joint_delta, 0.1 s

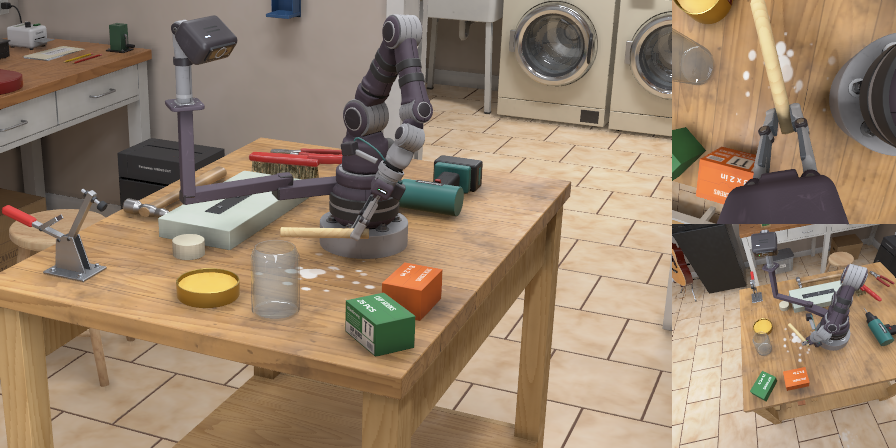R joints -25 21 -17 139 21 33 -70, 144 -68 930, -16 -43 -89, -93 36 0, 16. Camera 1873 -749 1629, -88 32 -35, 34 94 1

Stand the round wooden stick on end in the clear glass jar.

R496468489505530502524484
